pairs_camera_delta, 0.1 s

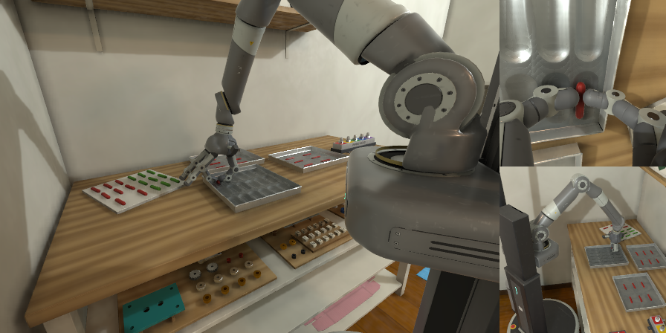R -120 53 835, -17 96 21, -85 -4 -52, 4, tips 0 -17 158, 30 115 165, 0 10 161, -30 115 165. Base. Camera 332, -3 -95 -32

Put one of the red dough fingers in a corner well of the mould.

position x=+0 y=-1 z=-1 grip=+7 thumb thumb_x=+0 thumb_y=-4 thumb_z=+0 index index_x=+0 index_y=+0 index_z=+0 middle middle_x=+0 middle_y=+4 middle_z=+0 ring ring_x=+0 ring_y=+0 ring_z=+0 | base forward=+0 left=+0 turn_left=+0.0
